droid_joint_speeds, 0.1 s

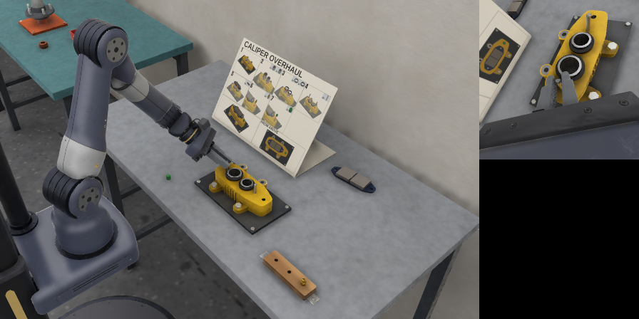R joints -14 31 112 101 -45 131, 492 -55 82, 46 -61 -65, -80 -60 -1, 12. Torso joints 495. Base. Camera -194 -954 1043, 49 59 -64, 77 -63 0

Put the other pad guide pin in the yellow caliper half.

[-0.01, 0.01, 0.02, -0.06, 0.01, 0.09, 0.83, 0.000, 0.000, 0.000, 0.00]
